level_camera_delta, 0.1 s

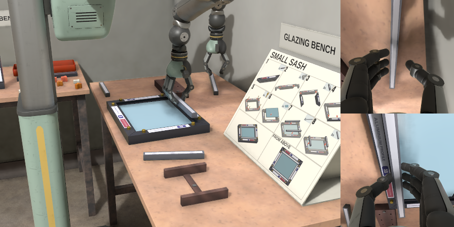R 26 475 1424, -2 100 3, -95 -1 -33, 15, tips 0 -17 145, 23 15 146, 0 16 146, -23 16 146. L 205 477 1818, 0 100 0, 100 0 -2, 34, tips 0 27 145, 23 -25 146, 0 -25 146, -23 -25 146. Base. Camera 548, 0 35 94, 100 1 0

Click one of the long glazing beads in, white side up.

R499513502502500500485t500519492i500486494m500490496r500488496 L500500499500500500501t500500500i500500500m500501500r500501500 B500500500
